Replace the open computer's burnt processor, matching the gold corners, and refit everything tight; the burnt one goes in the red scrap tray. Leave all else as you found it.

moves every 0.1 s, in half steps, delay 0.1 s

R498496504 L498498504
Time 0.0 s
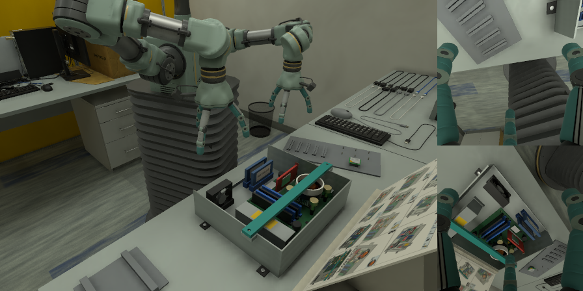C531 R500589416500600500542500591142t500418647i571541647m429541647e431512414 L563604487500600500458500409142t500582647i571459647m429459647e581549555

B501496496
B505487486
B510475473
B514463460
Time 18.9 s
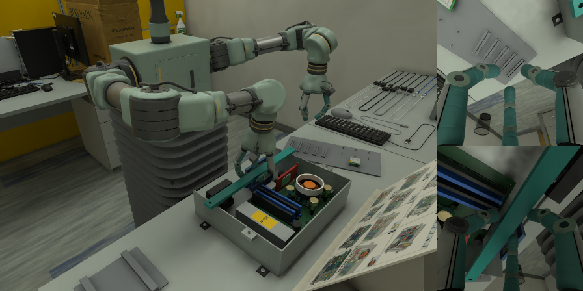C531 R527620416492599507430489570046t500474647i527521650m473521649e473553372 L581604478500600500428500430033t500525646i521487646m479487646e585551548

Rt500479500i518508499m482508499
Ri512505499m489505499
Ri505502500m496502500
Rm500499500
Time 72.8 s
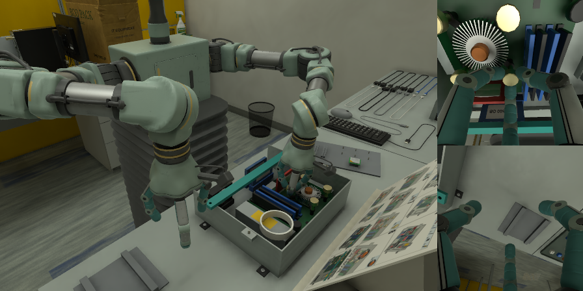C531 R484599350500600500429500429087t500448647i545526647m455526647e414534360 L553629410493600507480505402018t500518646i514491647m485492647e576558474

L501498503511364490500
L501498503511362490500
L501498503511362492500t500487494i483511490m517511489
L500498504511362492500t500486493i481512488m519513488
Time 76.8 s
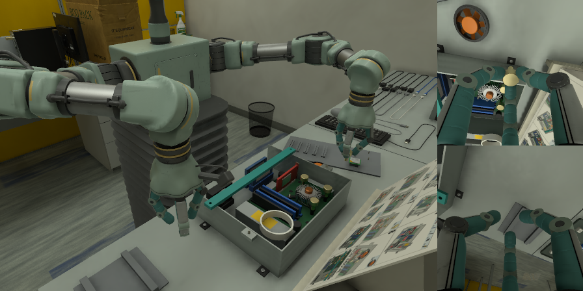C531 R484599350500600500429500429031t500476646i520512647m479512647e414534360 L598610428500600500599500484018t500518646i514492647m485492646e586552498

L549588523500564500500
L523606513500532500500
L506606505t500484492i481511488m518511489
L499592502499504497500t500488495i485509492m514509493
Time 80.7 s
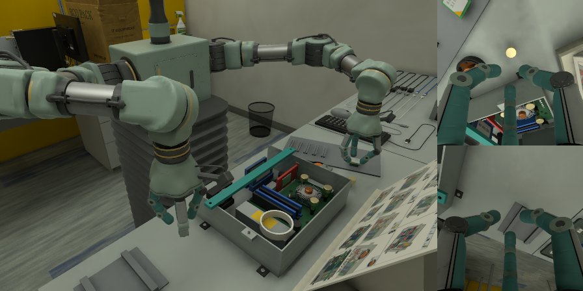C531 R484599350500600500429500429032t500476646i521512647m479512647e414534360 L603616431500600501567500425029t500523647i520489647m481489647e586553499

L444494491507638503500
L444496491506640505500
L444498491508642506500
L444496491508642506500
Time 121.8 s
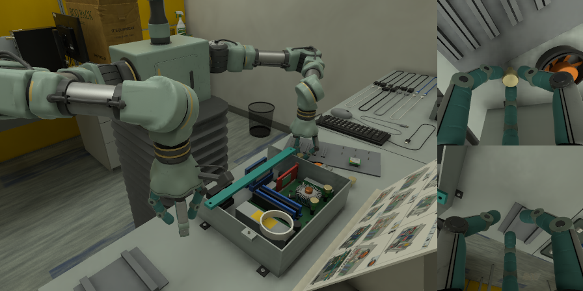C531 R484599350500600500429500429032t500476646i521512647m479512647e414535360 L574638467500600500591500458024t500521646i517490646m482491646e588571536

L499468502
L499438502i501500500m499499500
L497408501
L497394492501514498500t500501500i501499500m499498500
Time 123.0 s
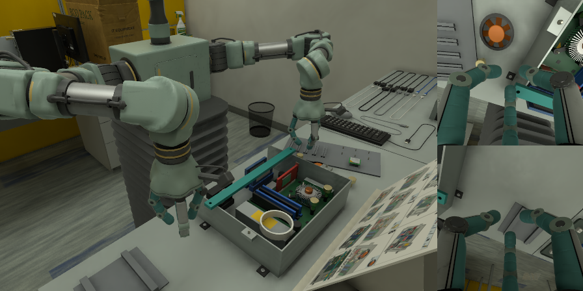C531 R484599350500600500429500429032t500476646i521512647m479512647e414535360 L572615449505600497516496401028t500523647i519489646m481489646e589554519

L488498417504638486500
L488498417507638486500
L487496416508638484500
L487496416508636484500
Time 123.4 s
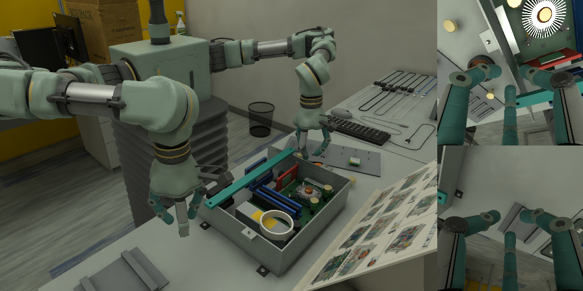C531 R484599350500600500429500429032t500476646i521512647m479512647e414535360 L570615433509599494431502428029t500523647i520489646m481489646e587549505

L488496417510636483500
L488498419511636481500
L488498417514636480500
L488498417514636480500
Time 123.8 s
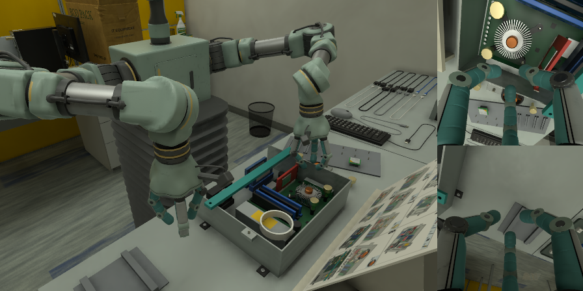C531 R484599350500600500429500429032t500476646i521512647m479512647e414535360 L568615419513599492401512491029t500523647i520489646m481489646e582544491

L488496417517636479500
L490506422517630479500
L491526431516618481500
L493542450512590484500
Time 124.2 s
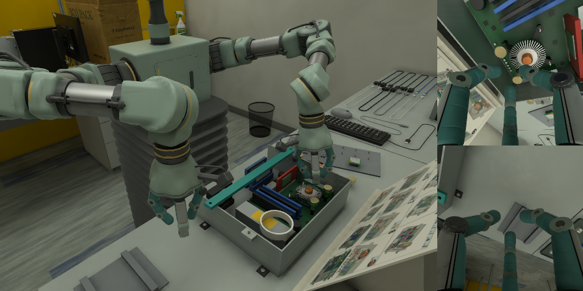C531 R484599350500600500429500429032t500476646i521512647m479512647e414535360 L566615403518598488434520572029t500523647i520489646m481489646e575540478

L496548471507552490500
L498536490
hold
L498506504
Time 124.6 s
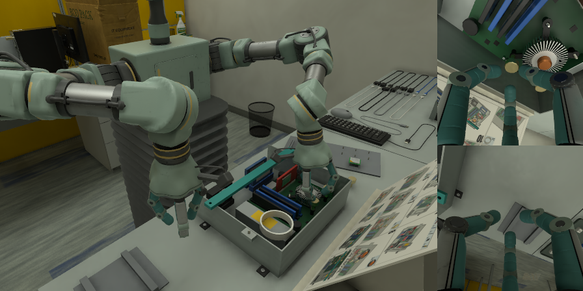C531 R484599350500600500429500429032t500476646i521512647m479512647e414535360 L565622397519597487460519590029t500523647i520489646m481489646e571544471

hold
hold
L502510501
L504524502
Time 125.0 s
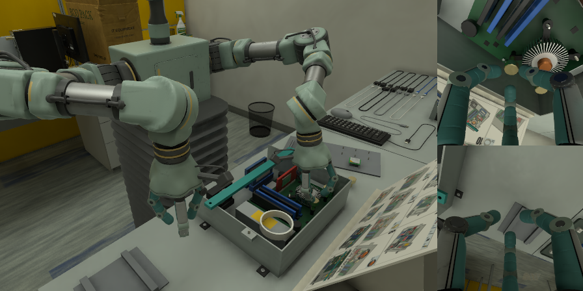C531 R484599350500600500429500429032t500476646i521512647m479512647e414535360 L565624397519597487461520590029t500523647i520489646m481489646e571545470

L504532502
L501530503499500502500
hold
L500506504
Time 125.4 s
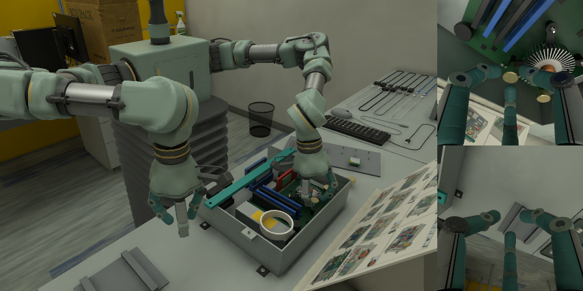C531 R484599350500600500429500429032t500476646i521512647m479512647e414535360 L566629397519597487460520590028t500523647i520489646m481489646e571548470

hold
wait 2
Lt500495500i496502500m503502500
hold
Lm503502500
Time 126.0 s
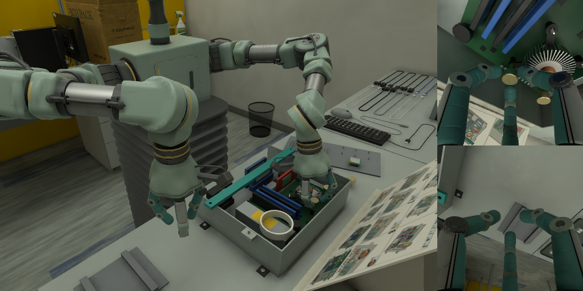C531 R484599350500600500429500429032t500476646i521512647m479512647e414535360 L566629397518597487460520590025t500519646i518490646m482490646e572549470

L499498502t500501500i496502500m504502500
Lt500497499i497502499m503501499
Lt500491496i489506495m510506495
Lt500484493i483510490m517509490
Lt500483491i481511488m519511488
L499498502495476502500t500484492
L499498502488432507500
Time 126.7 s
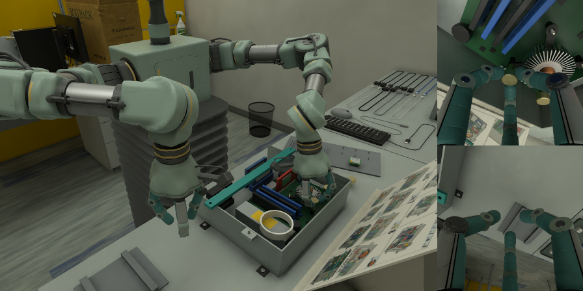C531 R484599350500600500429500429032t500476646i521512647m479512647e414535360 L566630397518597487460519590019t500517646i515491646m485492646e572549470

L499498502479390512500
L501498503474368517500
L501498503472362518500e509538504
L502498501472362518500
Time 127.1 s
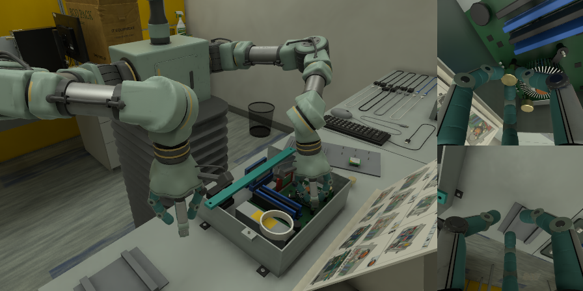C531 R484599350500600500429500429032t500476646i521512647m479512647e414535360 L566630398519597488420523556018t500516646i516491646m486491645e572551470

L502498501472360518500i480511488m516511491
L502498501470360517500
L502498501470360517500
L502498501470360517500i479511487m514511492
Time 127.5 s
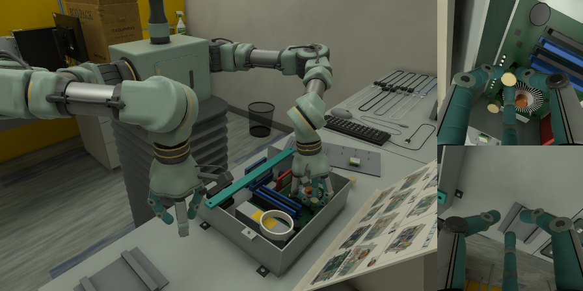C531 R484599350500600500429500429032t500476646i521512647m479512647e414534360 L566630398519598488404515475018t500516646i517492647m487491644e574557471

L502498501470360517500
L504498502470360517500i478510486m512511493
L504498502470360517500
L504498502472360518500m511510495e501544503
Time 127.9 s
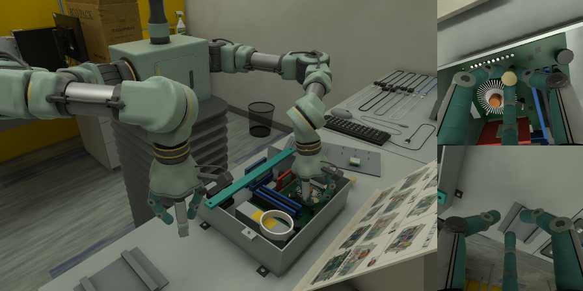C531 R484599350500600500429500429032t500476646i521512647m479512647e414534360 L565630397519597488455498411018t500517646i517493647m488492643e574562472

L504498502472360518500
L504498502472360518500
L504498502471360515500t500483491i479508488
L504498502471360515500e494546499
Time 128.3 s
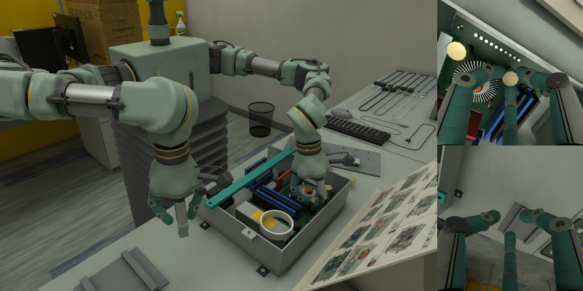C531 R484599350500600500429500429032t500476646i521512647m479512647e414535360 L565630397518598488536482408018t500518647i516493645m486494644e575569472

L501498503473360516500i482509490
L501498503472360518500
L501498503472360518500t501482490m516507492
L501498503473362516500
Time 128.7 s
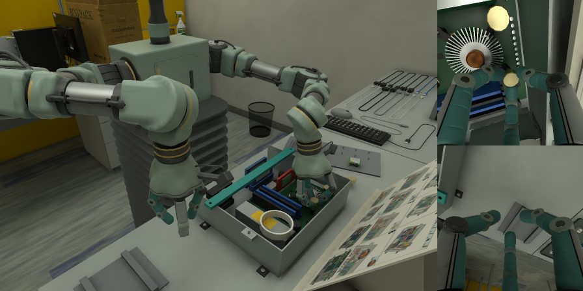C531 R484599350500600500429500429032t500476646i521512647m479512647e414534360 L566630397518598488593479469018t500518647i514492644m484494645e574576472

L501498503473366516500i485511491m518507491e493526497
L501498503473368516500e495516497
L501498503473368516500e497504496
L501500503473366516500e497504496
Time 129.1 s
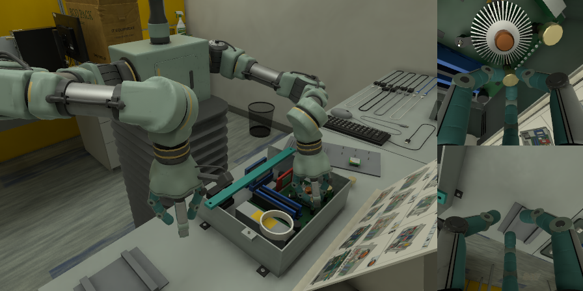C531 R484599350500600500429500429032t500476646i521512647m479512647e414534360 L566629397518597488587490549018t500517646i514491644m484493646e573581472

L501500503475380515500t500484492i486511492
L501500503484418510500t500485493i486511493
Lt500485492i485512492m518511489
Li484512491
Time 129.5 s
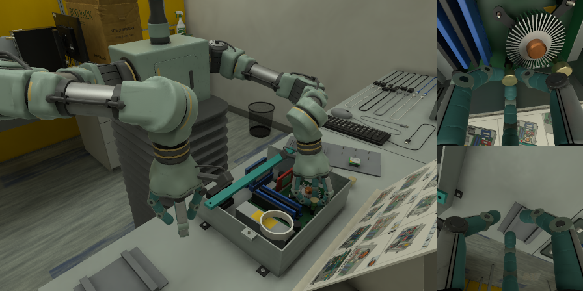C531 R484599350500600500429500429032t500476646i521512647m479512647e414535360 L566629397519597487535505594018t500516646i515491644m484491647e573582472

L499500502
hold
Lt500490495i489508494m512507493
Lt500498499i497502499m503502499
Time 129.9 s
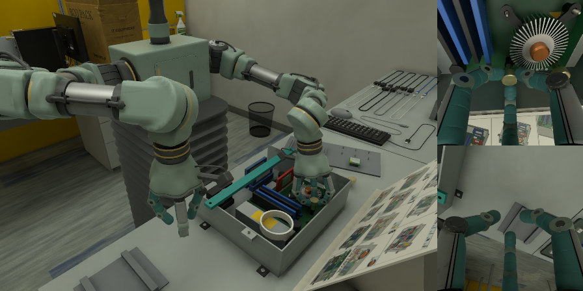C531 R484599350500600500429500429032t500476646i521512647m479512647e414535360 L566629397519598488529506596019t500517646i515491645m484491647e572582472

Lt500501500i501500500m499499500
Lt500502500i502499500m498499500
Lt500503500i502499500m497498499
Lt500502500
Li501499500
Li499500500
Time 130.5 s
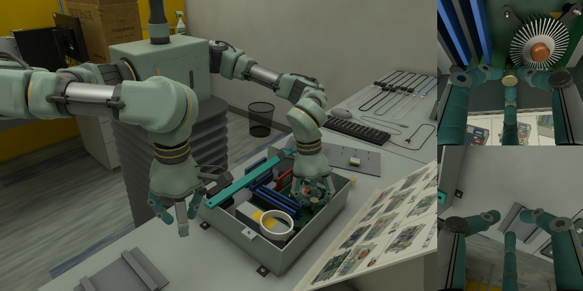C531 R484599350500600500429500429032t500476646i521512647m479512647e414535360 L566630397519597487529507595024t500520646i517490645m483491646e572582472

L502496501504514497500i499501500m498498500e502480496
L502490501511558492500e512440499
L502486501519602487500m498497501e514410498
L502484501526632483500m498496501
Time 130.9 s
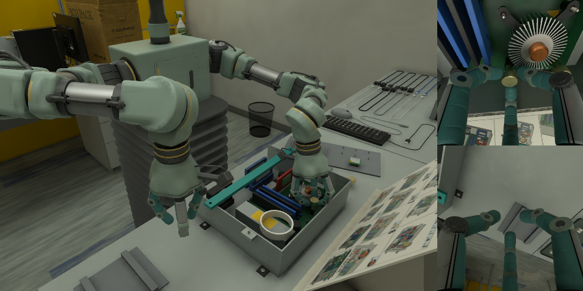C531 R484599350500600500429500429032t500476646i521512647m479512647e414534360 L566630398520597487539504592024t500520646i517490645m482491646e573579473

L501488503528640482500
L500492504528642482500m499500500
L500494504528642482500m500501500
L500496504529642481500i499501500
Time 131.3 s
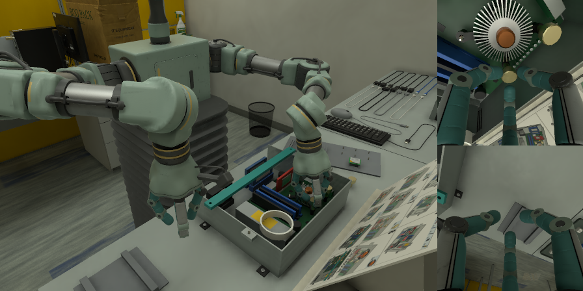C531 R484599350500600500429500429032t500476646i521512647m479512647e414534360 L566628397519597487592486536026t500520646i517490645m480488647e575566473

L499496502529642481500m501501500
L499496502529644481500i499500500
L499496502528642482500
L500498504528640482500
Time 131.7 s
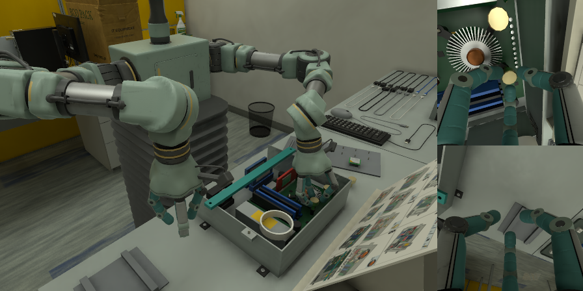C531 R484599350500600500429500429032t500476646i521512647m479512647e414534360 L566628397519597487584477452025t500520646i517490645m481489647e574559472

L500498504526638482500e495482496
L500496504526640482500t500502500i502499500m499499499
L498498504528642482500i503499501m499499500
L499496502528642482500t500502501
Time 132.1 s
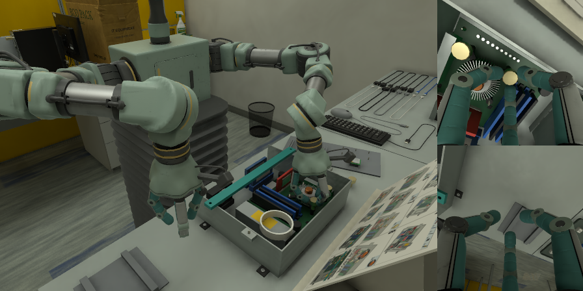C531 R484599350500600500429500429032t500476646i521512647m479512647e414534360 L566628397519597487517484403025t500520646i517490645m481489647e574554471

L499498502528642482500i502499501
L501496503526642482500t500501501
L501496503526644482500t500501500
L500496504526644482500
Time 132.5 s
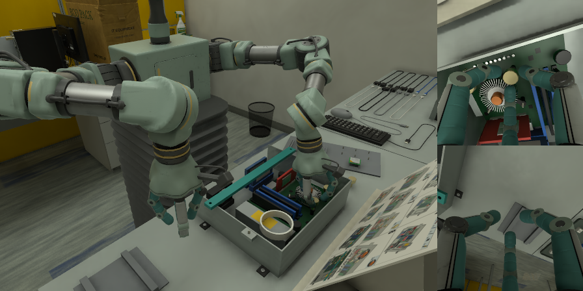C531 R484599350500600500429500429032t500476646i521512647m479512647e414534360 L566628397519597488437502422029t500522647i519489646m480488647e572550470

L498498504529644481500
L499502502529644481500i502500501
L500504500529642481500i503500501
L501508503528642482500
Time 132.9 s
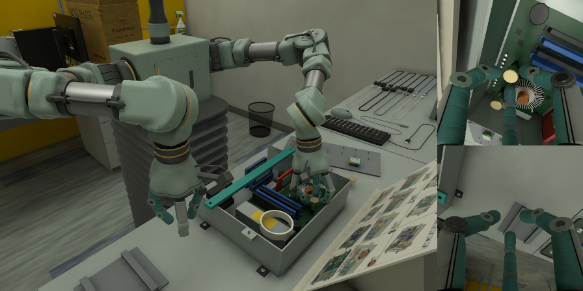C531 R484599350500600500429500429032t500476646i521512647m479512647e414534360 L566628397519597487402519498029t500523647i518489646m480488647e571545469

L501508503526632483500i501500500
L500506504517592488500
hold
hold
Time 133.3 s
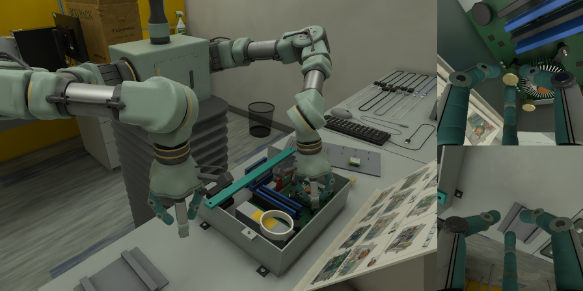C531 R484599350500600500429500429032t500476646i521512647m479512647e414534360 L566629397519597487431523569030t500523646i520489647m480488647e569543468

hold
hold
L502500505500500500500t500496501i496502500m505503500
hold
Lt500496500i495502500
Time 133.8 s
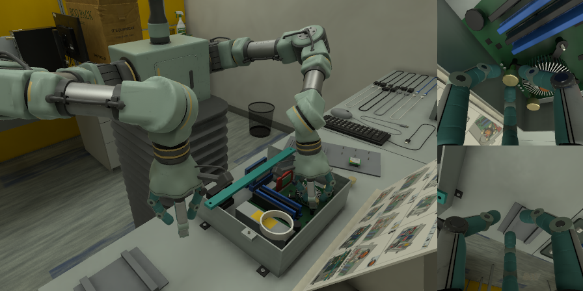C531 R484599350500600500429500429032t500476646i521512647m479512647e414534360 L566629397519597487436523573028t500521646i520489647m481489647e569543468

Lt500501500i495503500m505503500
L501498503i495503500m501501500
Lt500495498i495503497m506504497
Lt500488495i488507492m514508492
Lt500482491i481510487m520511487
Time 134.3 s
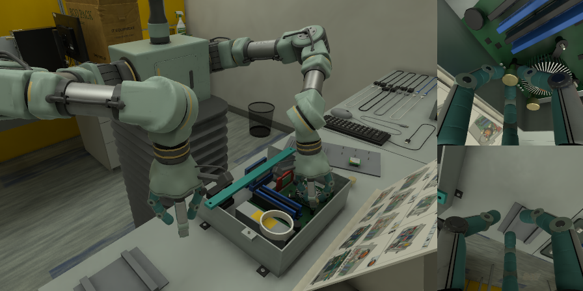C531 R484599350500600500429500429032t500476646i521512647m479512647e414534360 L566630397519597487436523573022t500520647i516491648m484491648e569543468

L499498502499490502500t500485493i483509490m517510490
L499496502490448506500t500489495i486508492m513508492
L499496502481404513500i486508493
L499496502474374517500
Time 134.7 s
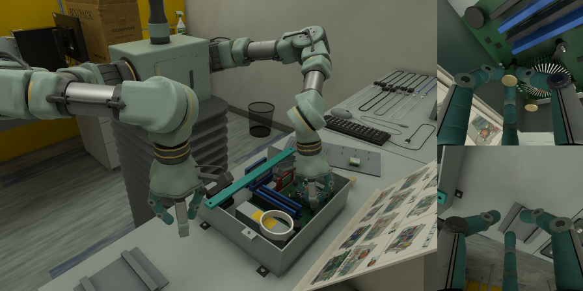C531 R484599350500600500429500429032t500476646i521512647m479512647e414534360 L566630397519597488429522567019t500517646i515491646m486491646e569544468

L499496502472362518500
L499496502472358518500e509530504
L499496502472358518500t500488495i484508491m513509493
L501496503472358518500t500486494i481509489m514510492
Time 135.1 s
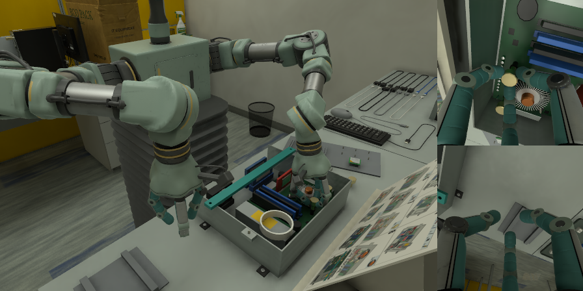C531 R484599350500600500429500429032t500476646i521512647m479512647e414534360 L566630398519597488402518494019t500518646i516492647m486491645e571547469

L502496501470358517500t500485493i479510487m515512491
L502496501470358517500t500484492i478510486m515512491
L502496501470358517500
L502496501470358517500t500483492m515511492
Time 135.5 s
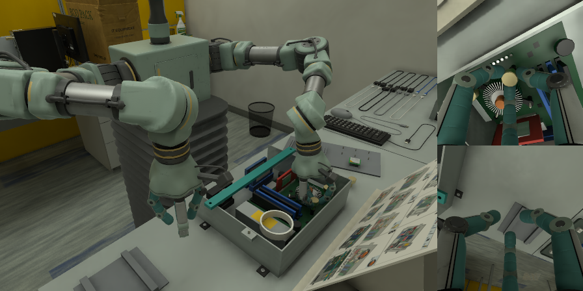C531 R484599350500600500429500429032t500476646i521512647m479512647e414535360 L566630398519597488439502420018t500518646i516492647m487492644e572551470

L502496501470358517500
L502496501470358517500
L504496502470358517500
L504496502470358517500
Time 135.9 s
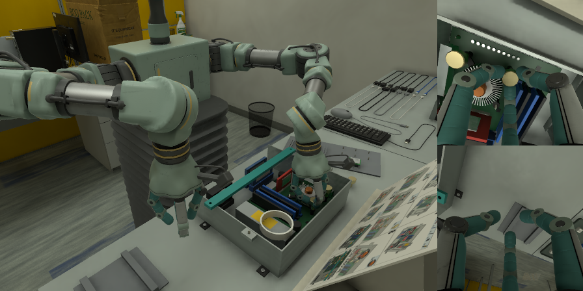C531 R484599350500600500429500429032t500476646i521512647m479512647e414535360 L565630397519598488520485403018t500518647i516493646m487492644e573556471

L504496502470358517500t500482490i479508488m514510492
L503496504470358517500
L503496504470358517500i481509489m516510491
L501496503470358517500
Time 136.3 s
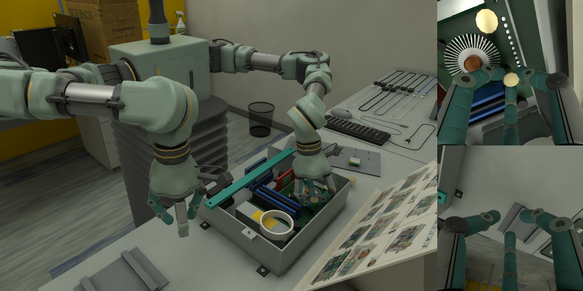C531 R484599350500600500429500429032t500476646i521512647m479512647e414535360 L566630397518598488586478454018t500518647i514492645m485493645e574562472

L502496501472358518500i484510491m519510490
L502496501472358518500e496546498
L502496501472358518500i485511492
L501496503471358515500
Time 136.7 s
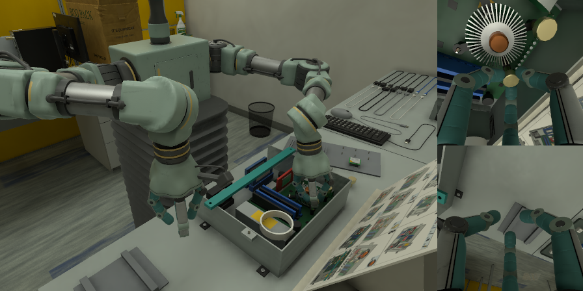C531 R484599350500600500429500429032t500476646i521512647m479512647e414535360 L566630397518598488592488538018t500517646i513491644m484492647e575568472

L501498503473368514500i485512492m520512488
L501498503481408511500
hold
hold
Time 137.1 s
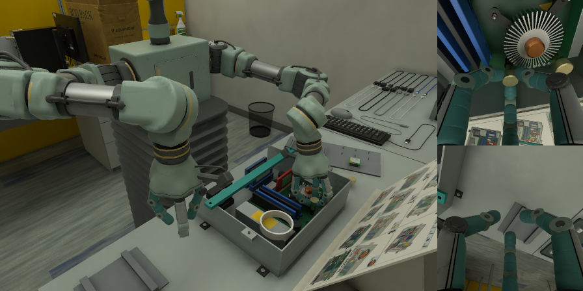C531 R484599350500600500429500429032t500476646i521512647m479512647e414535360 L566629397519597488540504592018t500516646i514491645m484491647e574575473

hold
hold
L501498503499500497500t500489495i489510494m515509492
Lt500497499i497503499m504503498
Lt500501500i501500500m499500500
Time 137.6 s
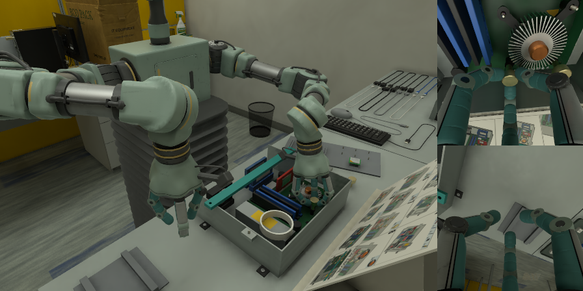C531 R484599350500600500429500429032t500476646i521512647m479512647e414535360 L566629397518598488534505594018t500516646i514490645m484491648e574576473

Lt500502500i502499500m498499500
Lt500502500i502499500m498499500
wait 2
Lm498499500
L501496503501510498500
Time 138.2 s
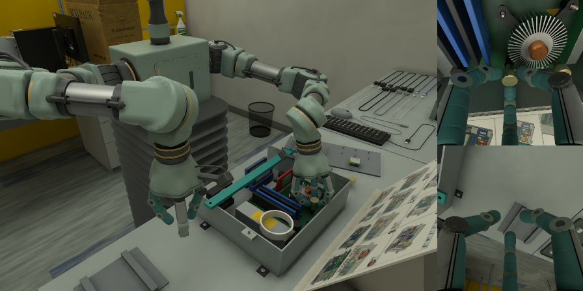C531 R484599350500600500429500429032t500476646i521512647m479512647e414535360 L566629397519597487534505594023t500519646i517489645m483490648e574576473

L501492503510552494500m497499500
L499488502519598489500m497499500
L499486502526628483500m497498500
L499488502528640482500m499499500
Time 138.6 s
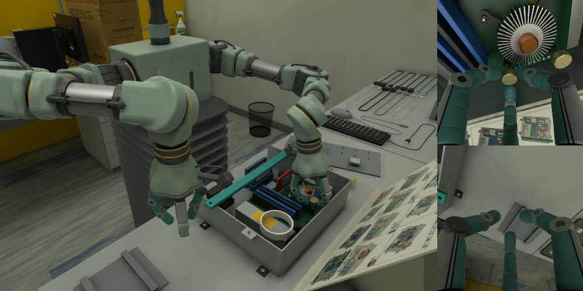C531 R484599350500600500429500429032t500476646i521512647m479512647e414535360 L566629397519597487565497576025t500519646i517489646m481490647e574573473

L499490502529642481500
L500494504528644482500m501501500
L500496504528644482500
L500496504528644482500
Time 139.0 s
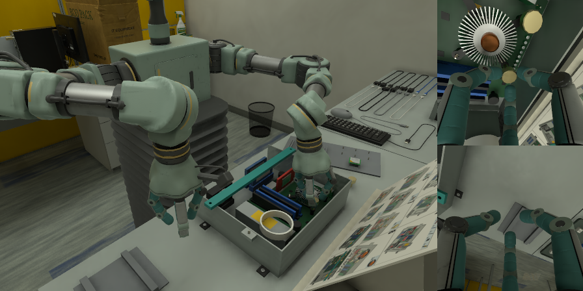C531 R484599350500600500429500429032t500476646i521512647m479512647e414535360 L566628397519597487598481500025t500519646i517489646m480489647e575565472

L499496502526644482500t500501500i500501500m499499500
L499496502526644482500t500502500i501501500m500499499
L498498504527644480500i501500501
L498498504527642480500i501500501
